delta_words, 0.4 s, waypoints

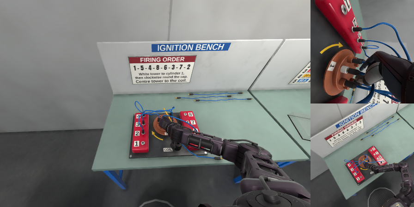R 71 613 424, 33 70 63, -88 0 47, 7, tips 13 25 104, 13 54 105, 5 36 62, -9 34 55, -18 33 50. Base. Camera 1568, 0 72 70, 100 0 0

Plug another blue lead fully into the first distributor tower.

R left 1 up 1 near 2 tipaway 0 close 7t500505500i500496500m500500500r500500500l500500500 B500500500
